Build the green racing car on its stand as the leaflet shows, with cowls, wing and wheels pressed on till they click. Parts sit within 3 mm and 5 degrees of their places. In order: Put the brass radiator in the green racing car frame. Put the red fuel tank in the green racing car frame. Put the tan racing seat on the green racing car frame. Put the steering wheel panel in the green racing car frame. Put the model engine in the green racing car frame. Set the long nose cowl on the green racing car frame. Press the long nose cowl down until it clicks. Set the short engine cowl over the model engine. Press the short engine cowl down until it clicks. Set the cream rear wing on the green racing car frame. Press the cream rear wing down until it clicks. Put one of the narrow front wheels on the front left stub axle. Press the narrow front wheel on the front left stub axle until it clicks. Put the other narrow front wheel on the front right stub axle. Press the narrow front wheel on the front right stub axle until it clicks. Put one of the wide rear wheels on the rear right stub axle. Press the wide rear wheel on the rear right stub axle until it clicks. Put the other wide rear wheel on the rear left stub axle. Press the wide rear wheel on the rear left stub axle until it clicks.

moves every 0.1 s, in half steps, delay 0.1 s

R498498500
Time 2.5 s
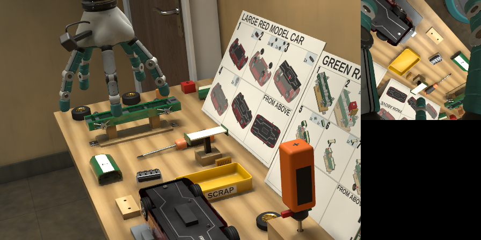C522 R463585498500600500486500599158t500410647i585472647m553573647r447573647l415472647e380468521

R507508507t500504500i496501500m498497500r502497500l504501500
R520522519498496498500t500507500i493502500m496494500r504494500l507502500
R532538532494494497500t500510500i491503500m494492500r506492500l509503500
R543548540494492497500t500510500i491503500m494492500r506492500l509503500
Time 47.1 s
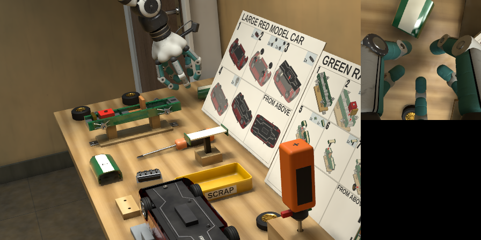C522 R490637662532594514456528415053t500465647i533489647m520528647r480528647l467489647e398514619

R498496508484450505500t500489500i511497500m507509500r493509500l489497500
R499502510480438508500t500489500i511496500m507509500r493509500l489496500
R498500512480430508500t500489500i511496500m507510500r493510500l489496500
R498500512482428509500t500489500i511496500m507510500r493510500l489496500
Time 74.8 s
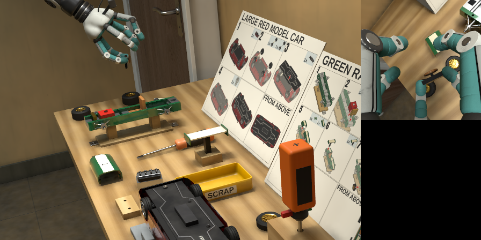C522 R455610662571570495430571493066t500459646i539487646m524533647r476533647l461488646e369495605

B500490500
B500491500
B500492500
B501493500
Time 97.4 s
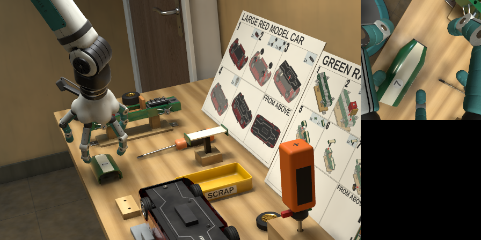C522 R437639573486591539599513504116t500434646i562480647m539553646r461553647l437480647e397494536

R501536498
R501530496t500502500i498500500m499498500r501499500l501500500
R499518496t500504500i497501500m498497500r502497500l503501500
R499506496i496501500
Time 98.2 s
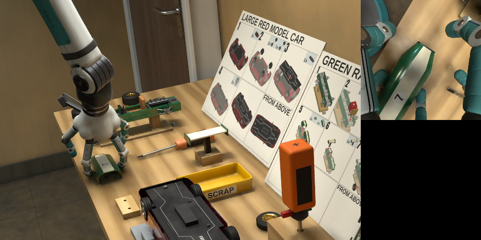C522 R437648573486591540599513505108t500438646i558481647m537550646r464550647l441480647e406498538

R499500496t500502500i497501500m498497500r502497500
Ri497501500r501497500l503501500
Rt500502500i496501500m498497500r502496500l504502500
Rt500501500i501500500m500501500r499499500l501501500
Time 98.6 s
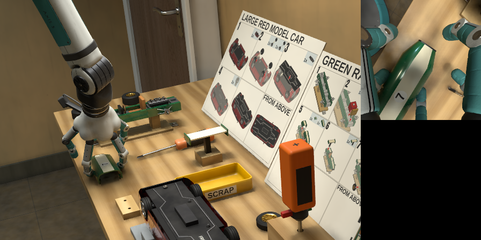C522 R437649572486591540599513505100t500441646i554482647m534546646r466547647l445481647e406498537

Rm501501500
hold
R499480497l500502500
R499458497
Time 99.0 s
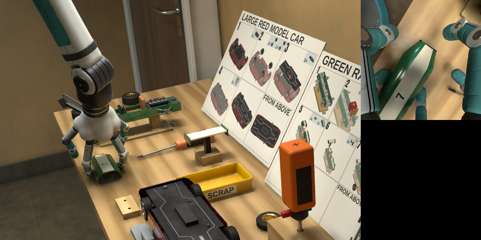C522 R437648572486591540599513505100t500442646i555482647m534547646r466548647l445481647e406498537

R497446503499490497500
R496446511497476497500r499498500
R492452525494456494500
R488460538490438491500
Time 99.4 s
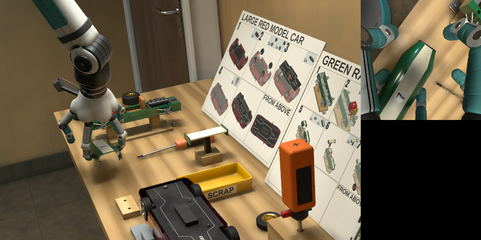C522 R436637574483592536598511517101t500442646i555482647m534547646r466548647l445481647e396494536

R481460559490426493500l500502499
R475456578492424498500r500498500
R471452591494424500500r500497500
R469450597497426501500
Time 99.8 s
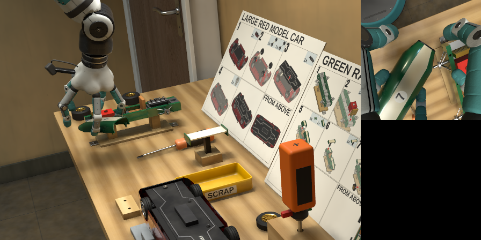C522 R431628588473595517575510565101t500442646i555482647m534547646r465548647l444482646e391493542

R471460583498426506500l501503500
R478476560499426510500l502503500
R488492536502428513500
R496504518503434516500r500497500
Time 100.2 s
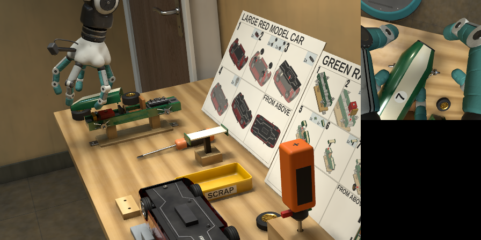C522 R426621605464593497527514595101t500442646i555482647m534547646r466547647l444482646e391495552

R499516504503454511500l502502501
R498524499502476507500
R499518497501490503500l503503501
hold
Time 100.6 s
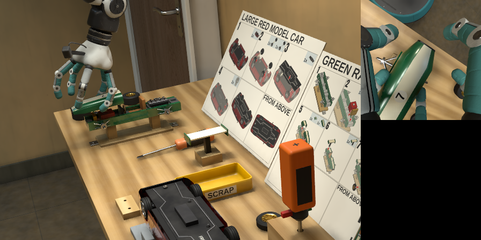C522 R425625606460590486496513599101t500442646i555482647m534547646r466547647l444482647e397500560

Rr501497500
hold
hold
R500500500499498504500r500496499l502502499
R502504501498496508500
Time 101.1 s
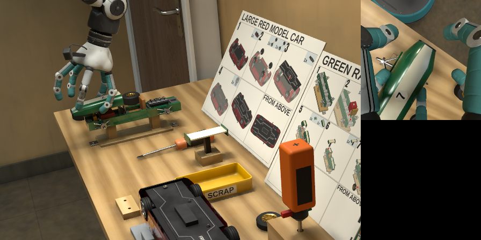C522 R426626606460590486496513599100t500442646i555482647m534547646r466548647l445482647e397501560

R502510501498498506500
R501512498499500502500r499496500
R499514497l501503500
R499514497
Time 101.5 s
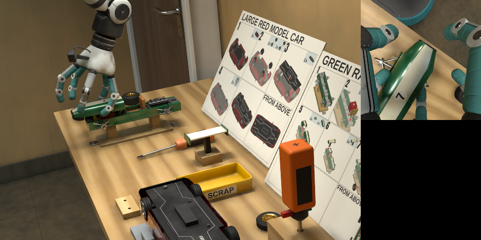C522 R426628606457589484494515599100t500442646i555482647m534547646r467547646l445482646e400503563

R499512497r499496500
R499510497
R499506497
hold
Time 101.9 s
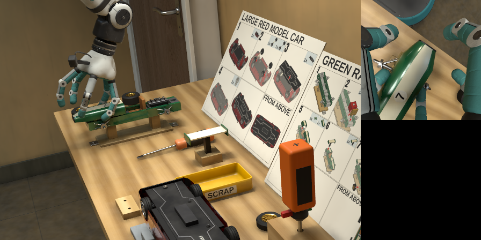C522 R426631606457589484494515599100t500442646i555482647m534547646r466547646l445481647e401504564

Rl501504499
hold
Rt500498500i502499500m501502500r498498501l500504500
R497498497r497499501l499503500
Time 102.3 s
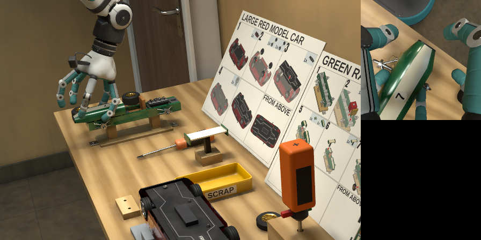C522 R426631606457589484494514599100t500442646i555482647m534547646r466547646l444482646e401504564

R495496496
R495494496t500496500i504499500m502503500r496501500l496502500
R495494496t500498500i502500500m501501500r498500500l498502500
R495494496t500496500i504499500m503504500r496503499l496500500
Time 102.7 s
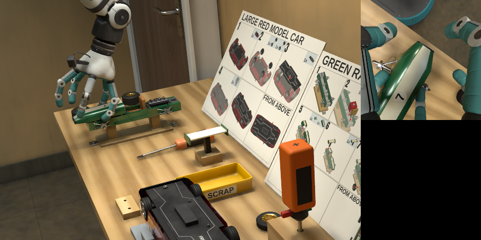C522 R425631606457589484494514599107t500438646i558481647m536549646r463549647l441482646e401504564

R495496496t500496500i504499500m503504500r496504499l495499500
R497496497
Ri502499500r500503500l498498500
Rr502501500l500498500
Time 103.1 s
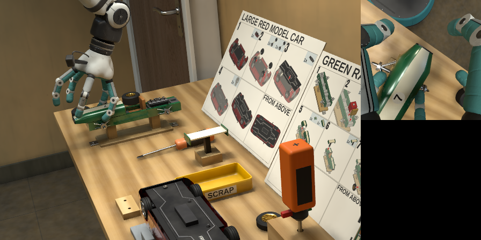C522 R425630606457589484494515599116t500435646i562480647m538553647r459553646l437482646e400503563

R499498497
R499494497
R499478497
R498460499
R496462511499500496500
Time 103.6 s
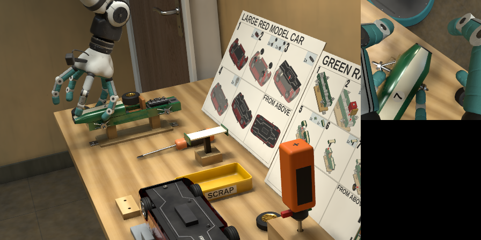C522 R425628606457589484494514599116t500434646i562480647m539553647r461553646l437480646e399503562

R495474528501500490500
R493490540502500486500
R493502542503500484500
R495512528502500488500
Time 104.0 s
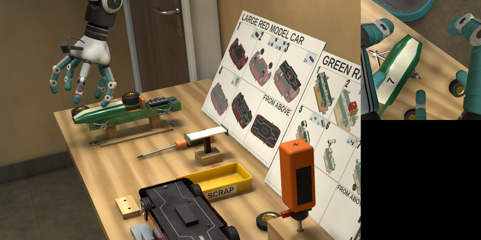C522 R424623611463592485495514599116t500434646i562480647m539553647r461553646l437480646e395500562

R499518510
R500518500
R499518497
R495524496
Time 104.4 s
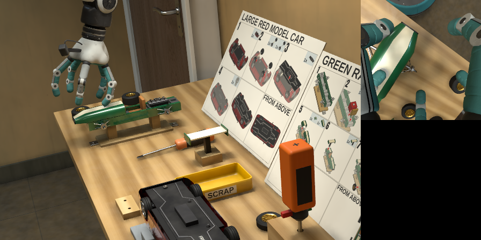C522 R424626616468594485496514599116t500434646i562480647m539553647r461553646l439479646e394501564

R494526494l496502502
R492524493l494503503
R492518493l493503503
R492504493l491503504
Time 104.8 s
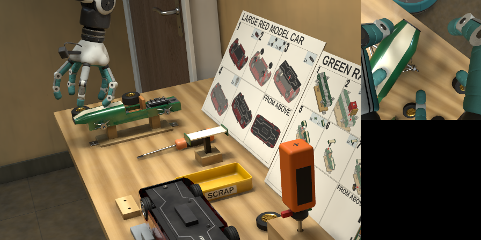C522 R425627616472595485496515599116t500434646i562480647m539553647r461553646l442477644e394502565

R492488493l490504503
R496476494l491504502
R499472496l493503501
R499480496l501500499
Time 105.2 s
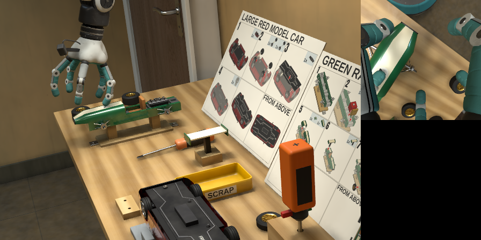C522 R424624616469594485496514599116t500434646i562480647m539553647r461553646l434481648e393501563

Rl504498499
R499496497l505498499
hold
R499496497
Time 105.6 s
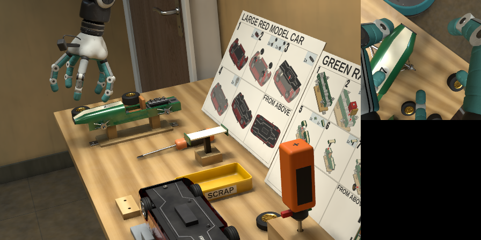C522 R424622615468594485496514599116t500434646i562480647m539553647r461553646l436480647e393500562

R500482500501502498500
R505470504501506498500
R521480519503508499500
R541496536503508499500
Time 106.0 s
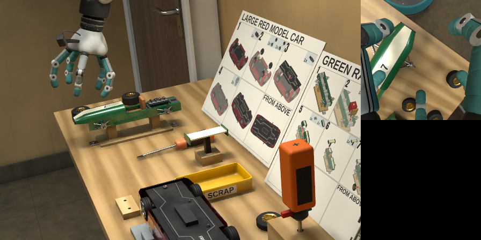C522 R424619616468594486498514599116t500434646i562480647m539553647r461553646l437480647e392499561

R561506558501510498500
R575508573501512496500
R583510581503514497500
R585510582503514497500
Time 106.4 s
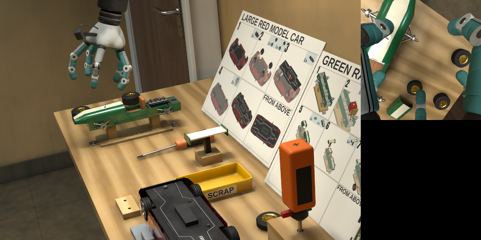C522 R437619629469594490505513599116t500434646i562480647m539553647r461553646l437480647e400507569

R585514582503514497500
R580522578504514495500
R564544563506512496500
R545562544505510497500
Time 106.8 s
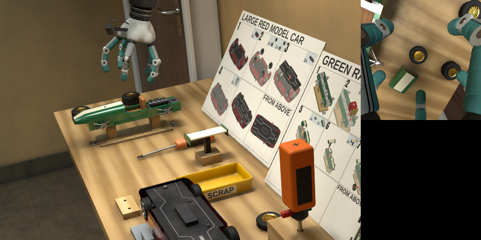C522 R456623647470595494516511598116t500434646i562480647m539553647r461553646l437480647e412524580

R524560523503508499500
R508544507503506497500
R500520500
R499504497
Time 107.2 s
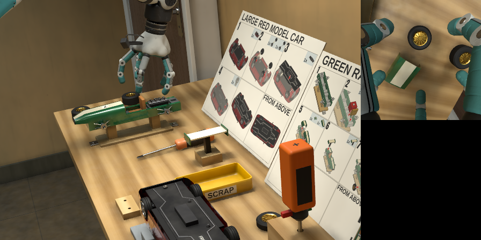C522 R462635654470595497522509597116t500434646i562480647m539553647r461553646l437480647e417536585

R499498497500500500500
R499498497
hold
R499502497
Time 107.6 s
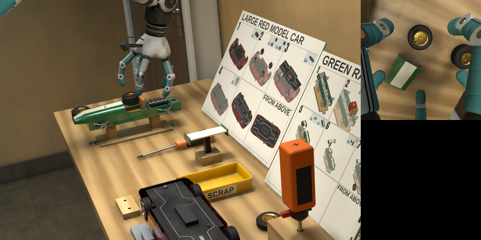C522 R462636654471596498522509597116t500434646i562480647m539553647r461553646l437480647e417536586

R499516497
R499530497
R499538497
R499540497
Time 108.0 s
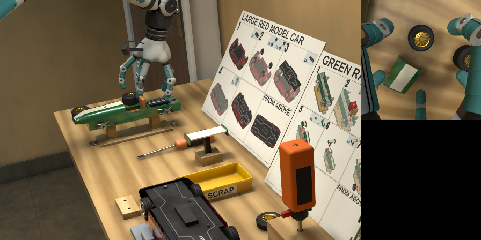C522 R462640654471596498522509597116t500434646i562480647m539553647r461553646l437480647e418538586

R499536497
R499528497t500501500i498501500m499498500r502498500l501500500
R501516498l502501500
R503504499t500502500i496501500m498497500r503497500l503501500
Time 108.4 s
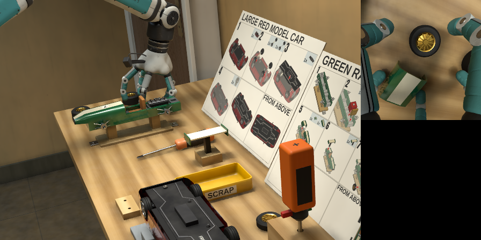C522 R462648654471596498522509597115t500434646i562480647m539553646r461553646l437480647e419542588

R505500497t500502500i498501500
R503500497t500504500i496501500m497496500r503496500l504501500
R503500499i496501500m497496500r502496500l504501500
R503500499t500503500l505501500
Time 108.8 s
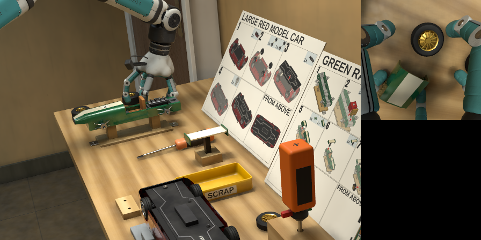C522 R464649654471596498522509597108t500437646i559481647m537550646r464550646l440481647e420544588

Rt500504500l503501500
Rt500501500i497501500m498498500r502497500l503501500
Rl502501500
Rt500501500i499500500m500501500r500499500l501501500
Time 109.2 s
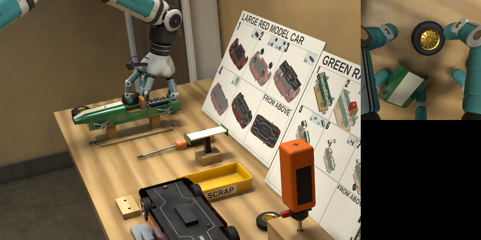C522 R464650654471596498522509597101t500441646i555482647m534547646r466548646l444481647e420544588

Ri501500500m501501500
R499494497l501502500
R499478497
R499454497r499499501l501502500
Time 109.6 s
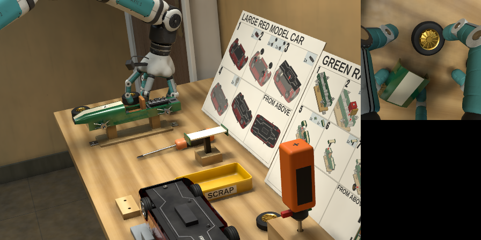C522 R464650654471596498522509597100t500442646i555482647m534547646r466547646l444481647e420544588

R497436491500498500500
R495426482500496500500
R493424458500490500500l502502499
R491426432500484500500
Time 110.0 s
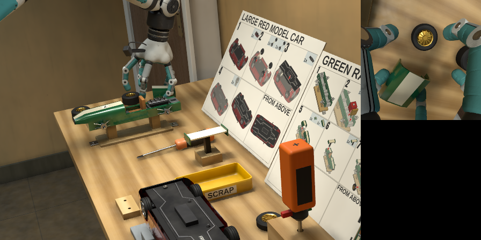C522 R464637653471596498521509597101t500442646i555482647m534547646r466548647l444481647e418536585

R495438406500482500500l502502500
R496454387500480500500r500497499l501502500
R496474389497480501500
R493488403497480501500
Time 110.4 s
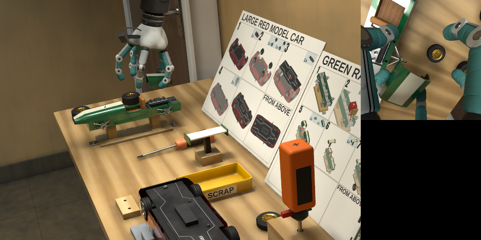C522 R463624634472596494508508599101t500442646i555482647m534547646r466548647l445482646e414519574

R494506433498486499500
R495520463500492500500l501503500
R497518482r500497500
R500506494
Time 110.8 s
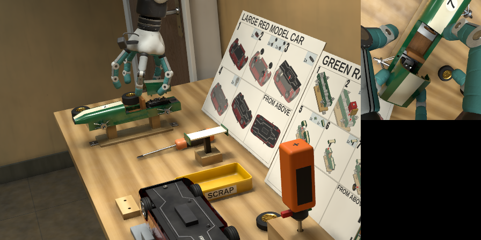C522 R462625619473596491498508600101t500442646i555482647m534547646r466548646l445482646e412513567

hold
hold
R497506497501498498500r500496500
R497514497504498495500
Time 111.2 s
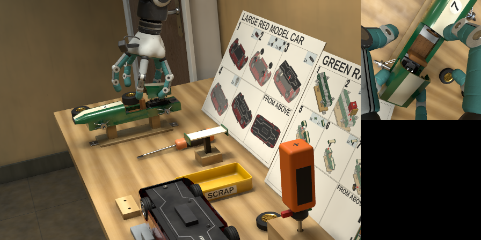C522 R462626618472596491497509600101t500442646i555482647m534547646r466548646l445482646e412513567

R497516497503498497500l501503501
R499514497r499496500
R499514497
R499512497l502503500
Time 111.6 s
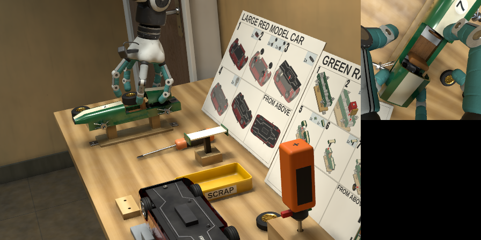C522 R461630618474596492496507600100t500442646i555482647m534547646r466547646l444482647e412514568

R499512497
R499512497
Rl502503499
hold
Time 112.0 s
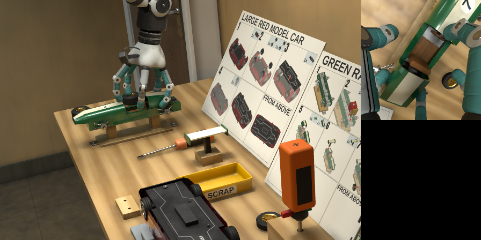C522 R461633618474596492496507600100t500442646i555482647m534547646r466547646l444482647e413515569

Rl502503499
hold
Rt500498500i502499500m501501500r499498500l500503500
R497498497i503499500m501502500r498499500l499502500
R495496496i502499500m501501500l500503500
R493496496t500496500i504499500m502504500r496501500l497501500
R493496496t500499500i501500500m501501500r498500500l499502500
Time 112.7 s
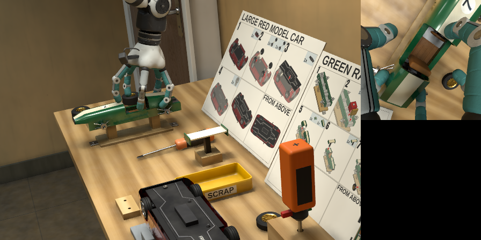C522 R461633618474596492496507600103t500440646i557482647m535548646r465548646l443482646e413515568

R495496496t500496500i504499500m503504500r497502500l496500500
R495496496t500496500i504498500m503504500r497504500l495499500
Rl495498500
Ri502499500r499503500l498498500
